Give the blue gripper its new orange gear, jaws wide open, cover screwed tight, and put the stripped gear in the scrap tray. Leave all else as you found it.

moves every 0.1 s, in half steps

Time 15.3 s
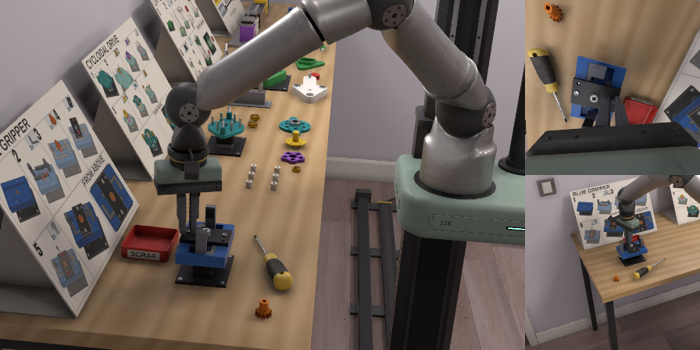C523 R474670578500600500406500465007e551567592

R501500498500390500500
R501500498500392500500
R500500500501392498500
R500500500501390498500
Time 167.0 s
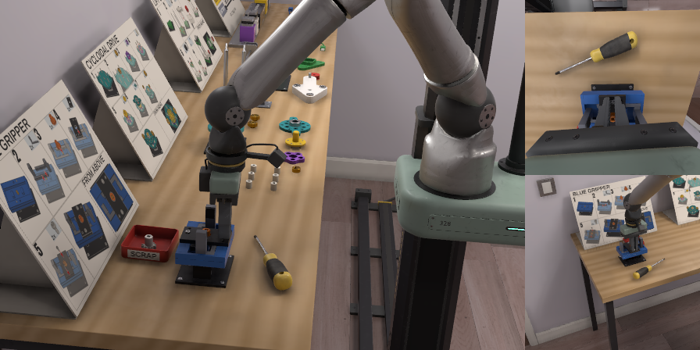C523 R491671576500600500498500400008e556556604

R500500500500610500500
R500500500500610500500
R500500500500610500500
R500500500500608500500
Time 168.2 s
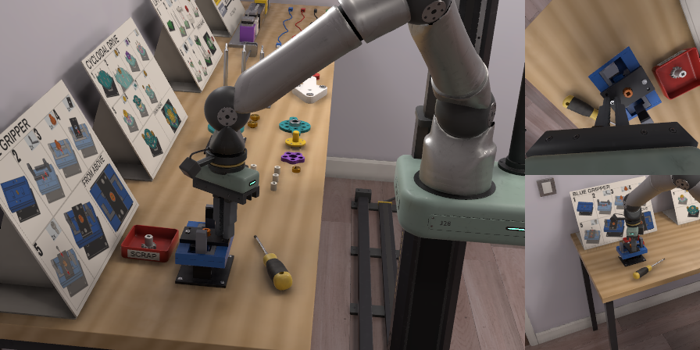C523 R491671576500600500419500558008e566562584

hold
R500500500500484500510
R500500500500464500508
R500500500500432500500
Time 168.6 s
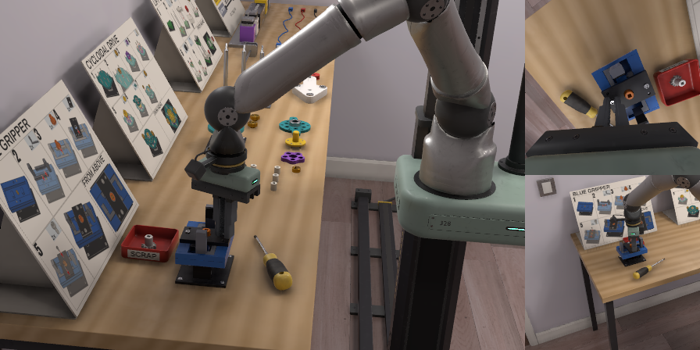C523 R491671576500600500412500547008e565562586

R500500500500404500500
R500500500500394500500
R500500500500392500500
R500500500498392499500
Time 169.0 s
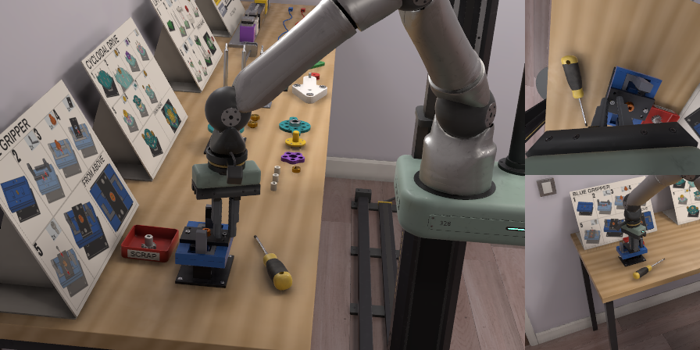C523 R491671576500600500407500462016e562559592

R500500500498390499500e478488541
R500500500500390500500
R500500500500390500500
R500500500500390500500
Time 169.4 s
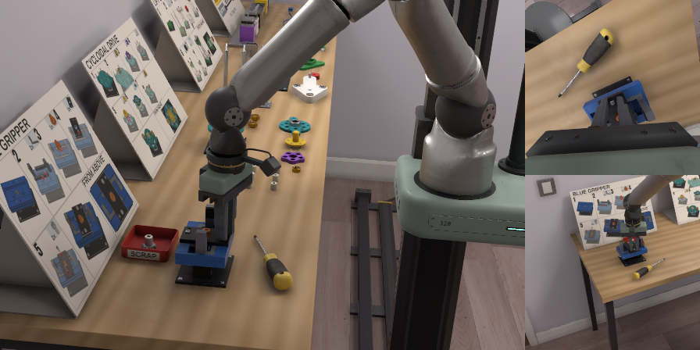C523 R491671576500600500467500406016e558557600

R499500502500392500500
R500500500500392500500
R500500500500390500500
R500498500500390500500
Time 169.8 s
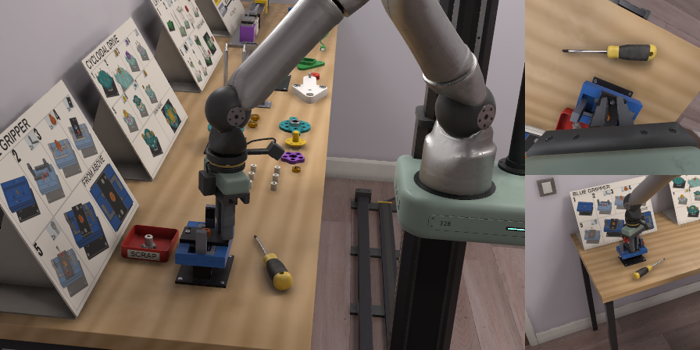C523 R491671576500600500548500412016e555556606

R500500500500392500500
R500500500500392500500
R500500500500390500500
R500500500500390500500
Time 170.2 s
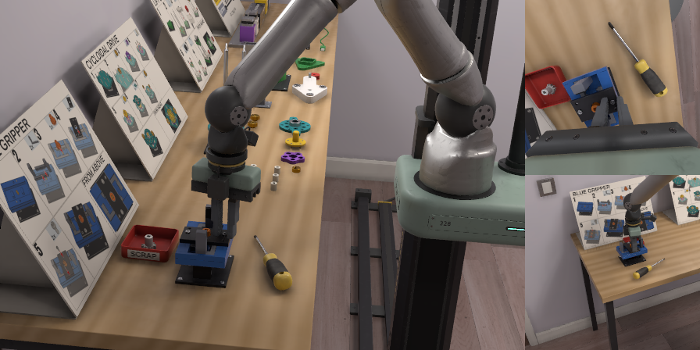C523 R491671576500600500597500476016e551555613

R500500500500392500500
R500500500500392500500
R500500500500392500500e478506534
R500500500500390500500
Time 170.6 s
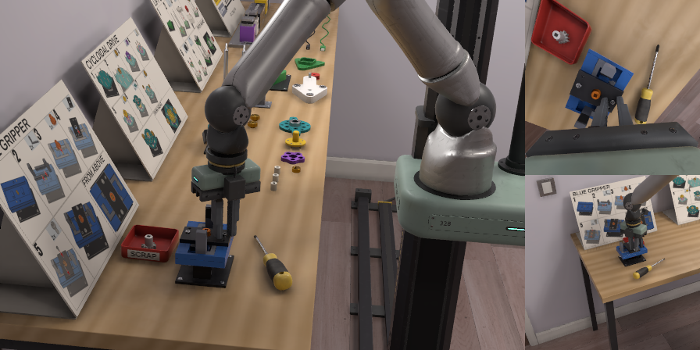C523 R491671576500600500583500556016e547556620

R500500500500390500500
R502500501500392500500
R500500500500394500500
R500500500500406500500
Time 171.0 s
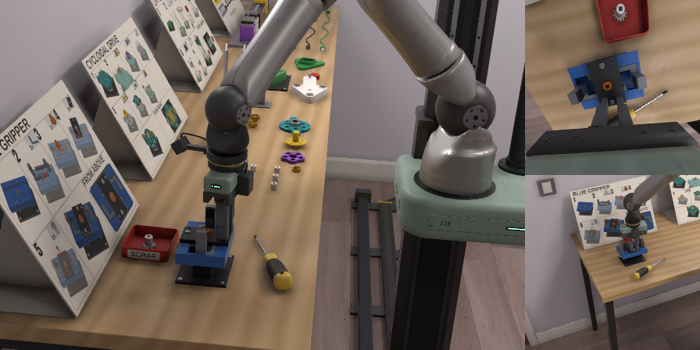C523 R491671576500600500516500599016e543558626

R500500500500426500484
R500500500500458500500
R500500500500494500500
R500500500500544500500
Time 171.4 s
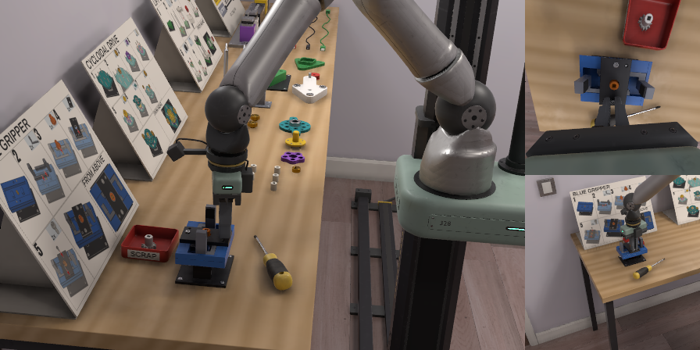C523 R491671576500600500496500600007e542559629

R500502500500588500500
R500502500500606500500
R500502500500610500500
R500502500500610500500
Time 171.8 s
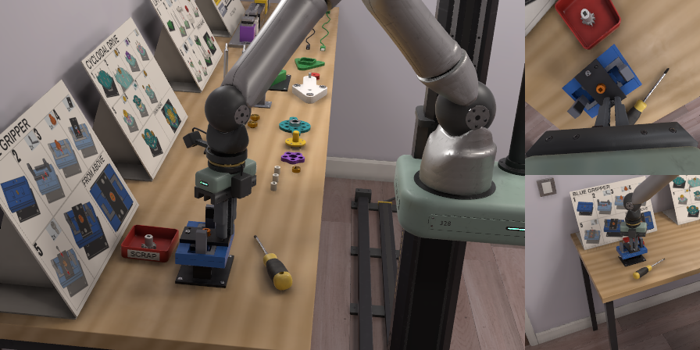C523 R491671576500600500569500572007e545557623

R500502500500608500500
R500502500500608500500
R500502500500610500500
R500502500500610500500
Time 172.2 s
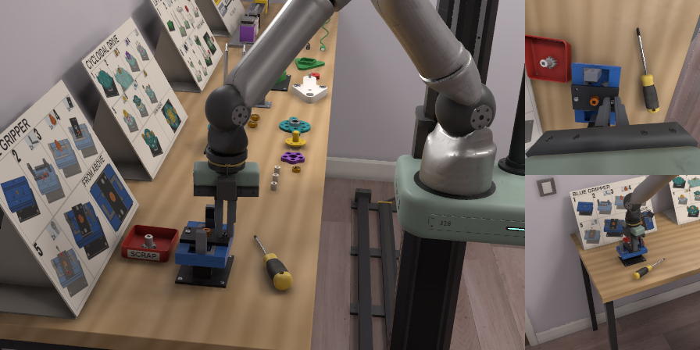C523 R491671576500600500600500497007e549556616

R500502500501610498500
R500502500501608498500e512500475
R500502500500608500500
R500502500500608500500
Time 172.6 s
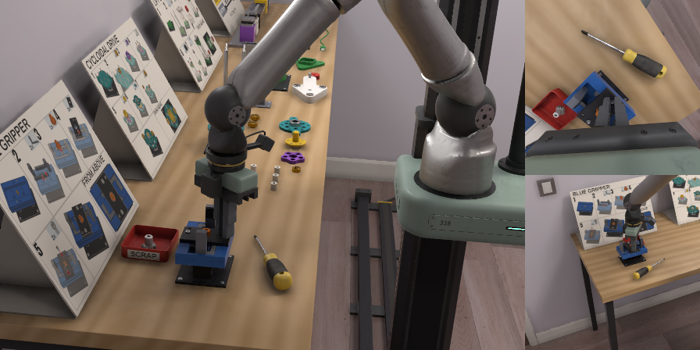C523 R491671576500600499565500424007e553555610

R500502500500610500500
R500502500500610500500
R500502500501610498500
R500502500501610498500
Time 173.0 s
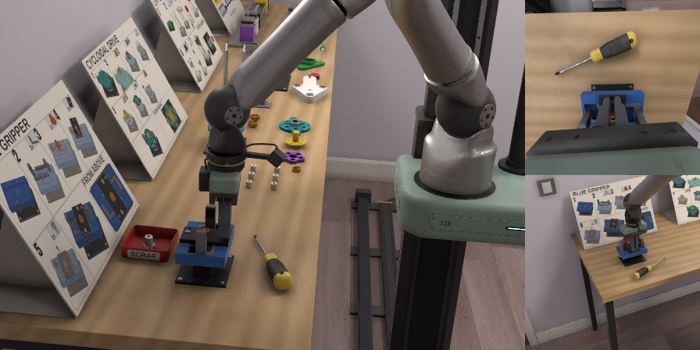C523 R491671576500600499497499400007e556556603

R500502500502610501500
R500502500502608501500
R500502500500608500500
R500502500500610500500
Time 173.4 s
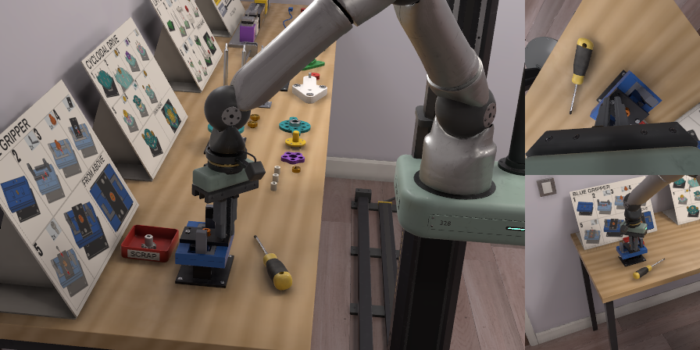C523 R491671576500600500418500443007e560557596

R500502500500610500500e515510473
R500502500500610500500
R500502500500608500500
R500502500502608501500
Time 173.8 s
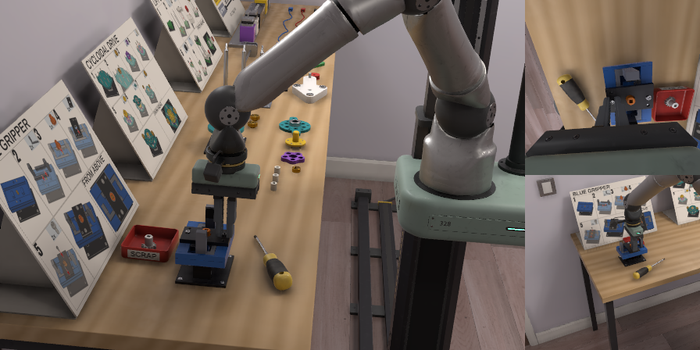C523 R491671576500600499403500523007e564560590

R500502500502602501500
R500502500500564500500
hold
hold
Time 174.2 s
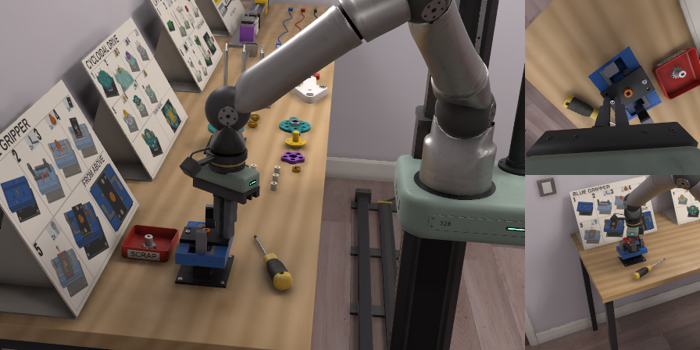C523 R491671576500600500419500558007e566562585

hold
R500502500500484500510
R500502500500464500508
R500502500500432500500
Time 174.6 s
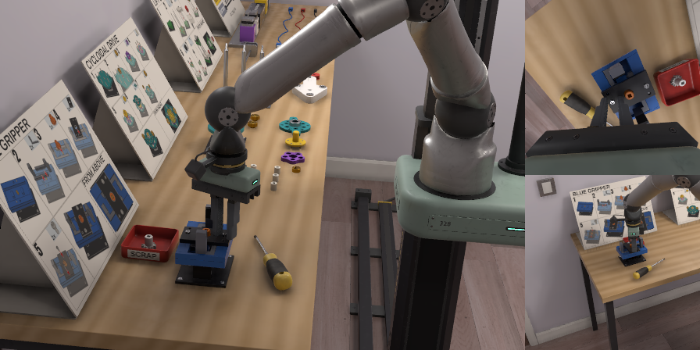C523 R491671576500600500409500541015e565562586

R500500500500404500500
R500500500500392500500
R500498500500390500500
R500500500500390500500
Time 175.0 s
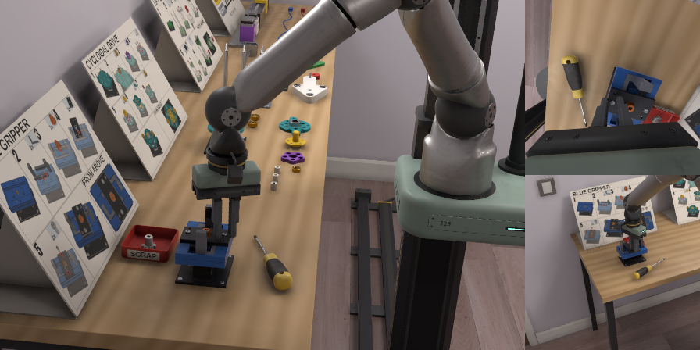C523 R491671576500600500408500462015e562559593

R500500500500392500500
R500500500500392500500
R500500500500390500500
R500500500500390500500
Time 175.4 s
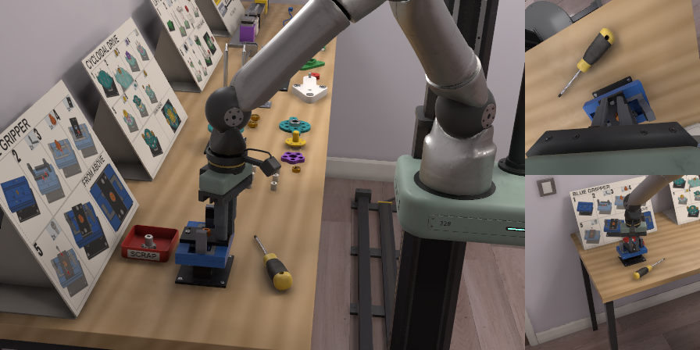C523 R491671576500600500467500406015e558557600

R500500500500392500500
R500500500500392500500
R500500500500392500500
R500498500501390498500
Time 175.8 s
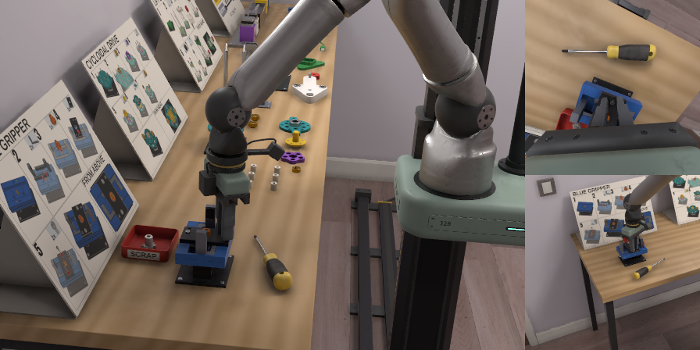C523 R491671576500600500547500412015e555556606

R500498500501390498500e480498535
R500500500500390500500
R500500500500392500500
R500500500500392500500
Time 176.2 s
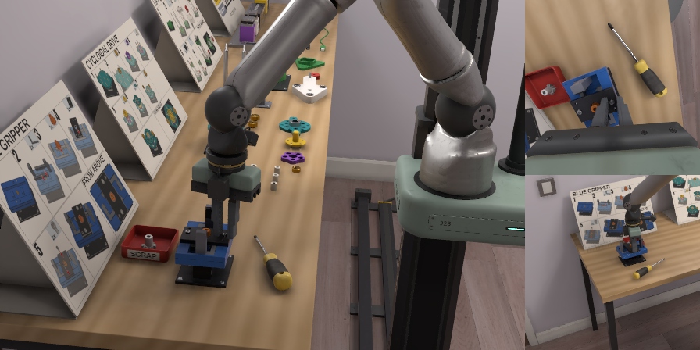C523 R491671576500600500597500476015e551556613

R500500500498392499500
R500500500498390499500
R500500500500390500500
R500500500500390500500
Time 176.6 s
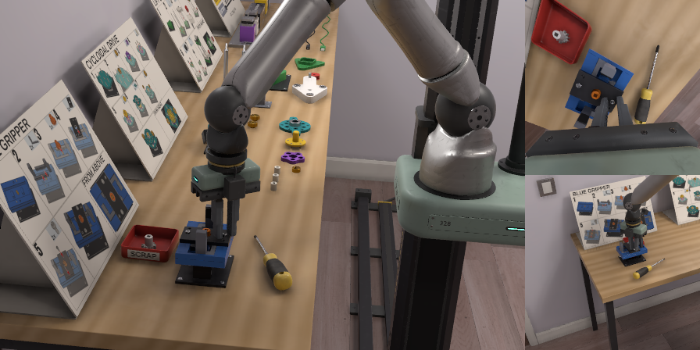C523 R491671576500600500588500547015e547556619

R500500500500392500500
R500502500500392500500
R500500500500394500500
R500500500500408500500
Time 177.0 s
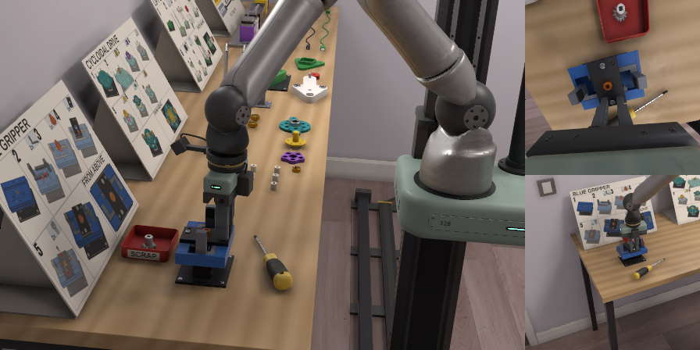C523 R491671576500600501517500599015e543558626

R500500500500426500484
R500500500498456499500
R500500500498492499500
R500500500500544500500e505498493
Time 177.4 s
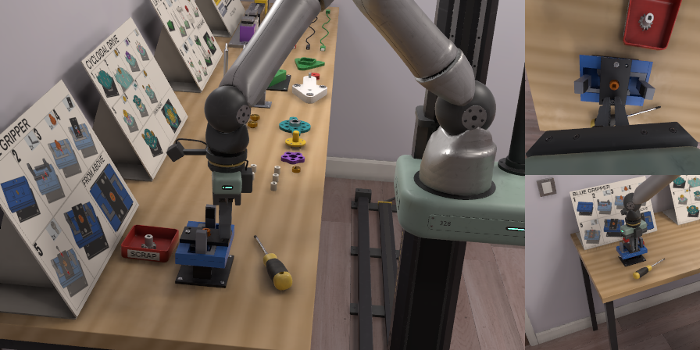C523 R491671576500600500496500600007e542559629

R500500500502588501500
R500500500500606500500
R500500500500610500500
R500500500500610500500
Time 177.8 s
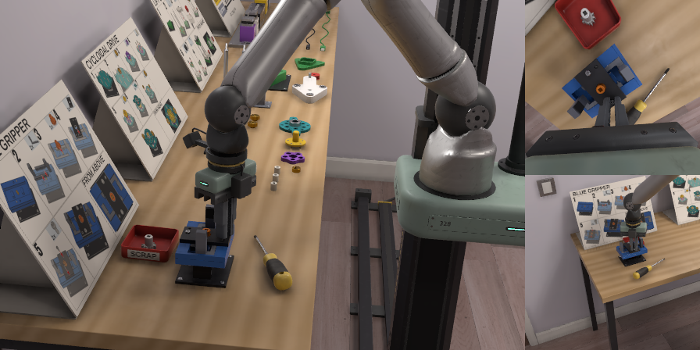C523 R491671576500600500569500572007e545557623

R500500500502610501500
R500500500502610501500
R500502500500608500500
R500500500500608500500
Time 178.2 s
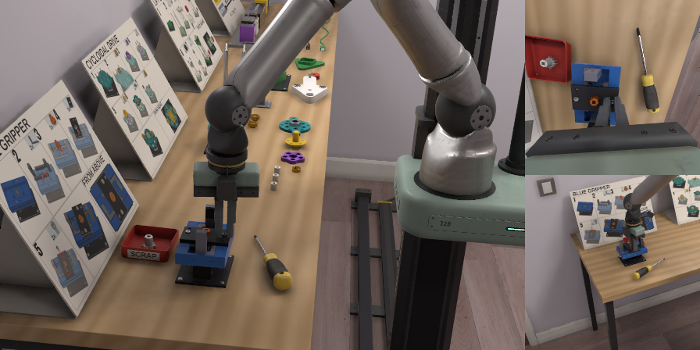C523 R491671576500600500600500497007e549556616

R500500500500610500500
R500502500500610500500
R500502500500608500500
R500502500500608500500
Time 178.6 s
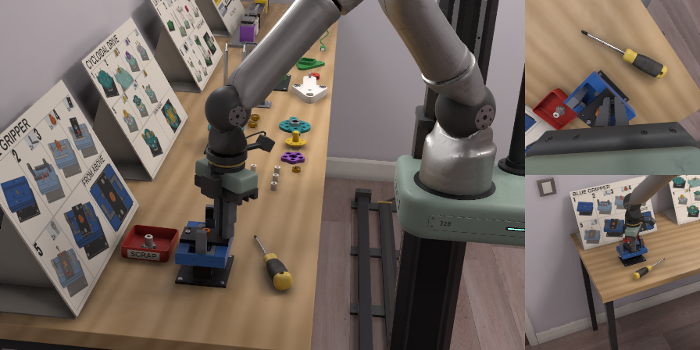C523 R491671576500600500565500424007e553555609

R500502500500610500500
R500502500500610500500
R500502500500608500500e511502476
R500502500500608500500
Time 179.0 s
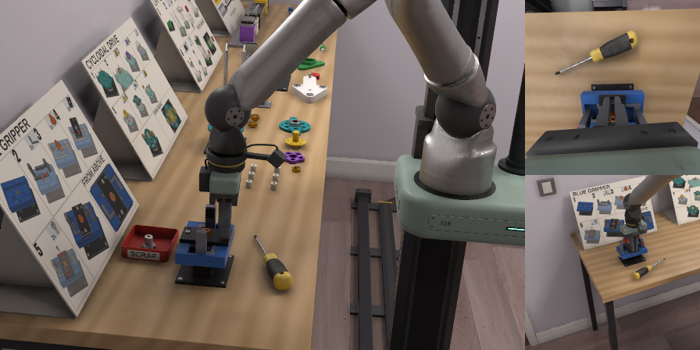C523 R491671576500600500498500400007e556556603

R500502500500610500500
R500502500500610500500
R500502500500608500500
R500502500500610500500
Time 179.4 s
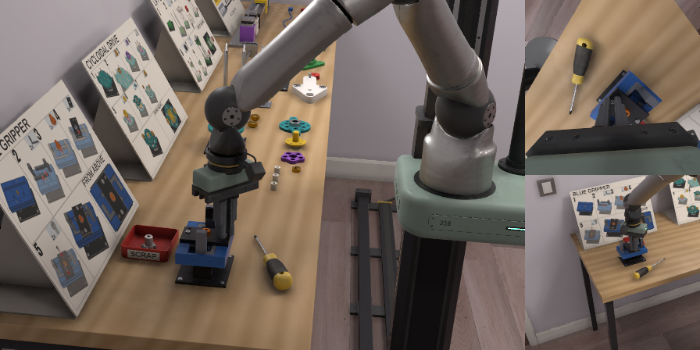C523 R491671576500600500424500435007e560557597

R500502500500610500500
R500502500500610500500
R500502500500608500500
R500502500500608500500
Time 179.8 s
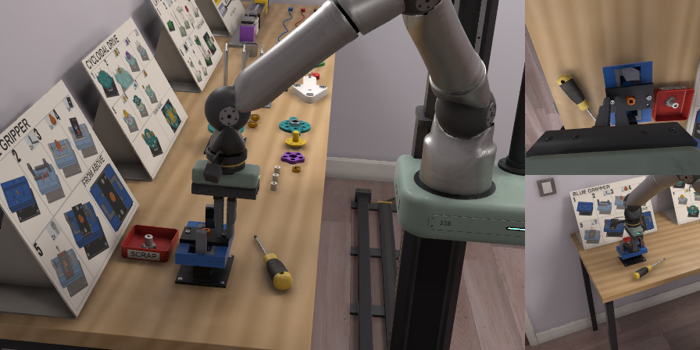C523 R491671576500600499403500523007e564560589

R500502500502602501500
R500502500502564501500
hold
hold
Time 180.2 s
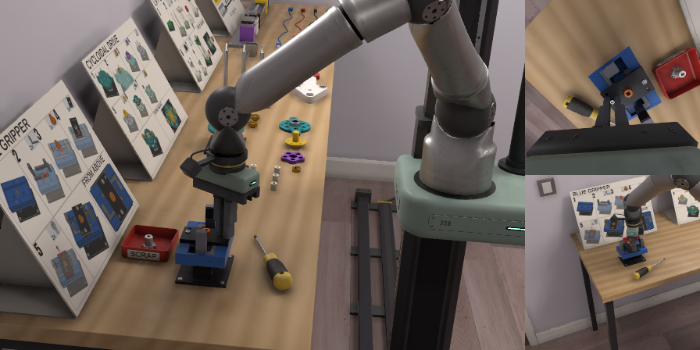C523 R491671576500600500418500558007e566562584

R500502500500500500500
R500502500500500500510
R500502500500500500509
hold
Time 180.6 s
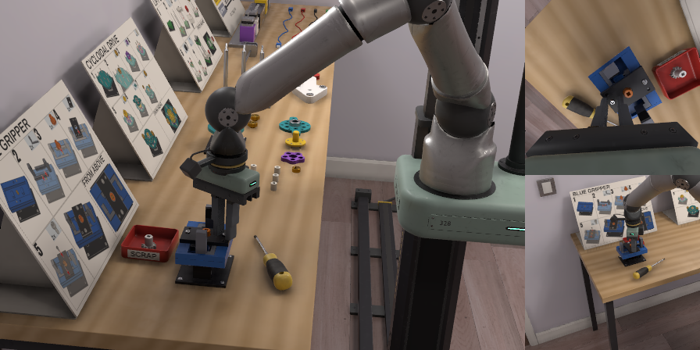C523 R491671576500600500419500558016e566562584

hold
R500496500500496500500
R503482499504484500500
R506470500509468499500
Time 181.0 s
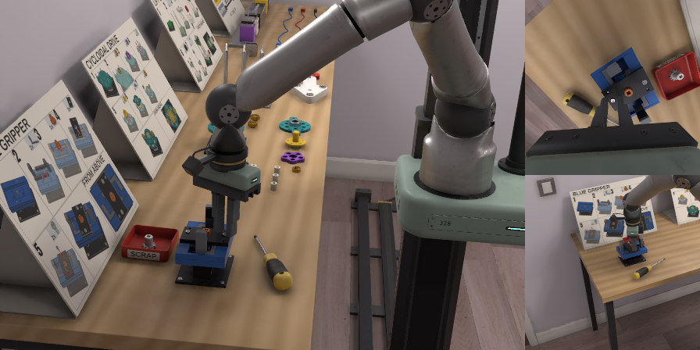C523 R491668576500600502414499551016e567562585

R513476501515444499500
R515490499522420498500
R518498498526410495500
R517498500527410491500
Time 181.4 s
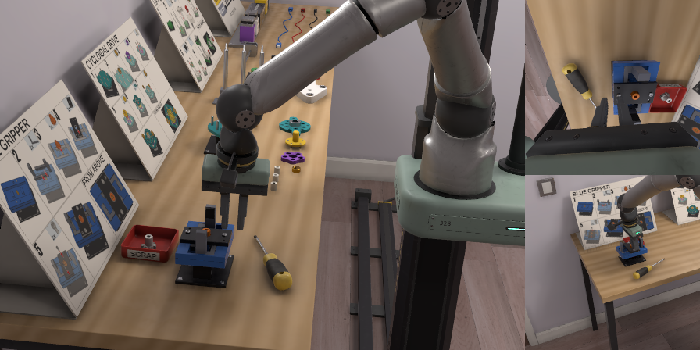C523 R495666576496598518400498493016e571560584

R517500500529412486500
R518504498529412481500
R518506498530414477500
R519504501532416474500
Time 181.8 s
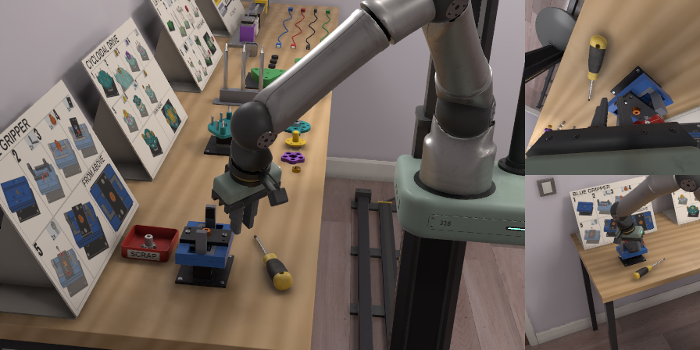C523 R499667576492593536427520434016e572561582

R518506498531416469500e496508494
R517506500533418465500
R517506500534422462500
R519506496533424459500
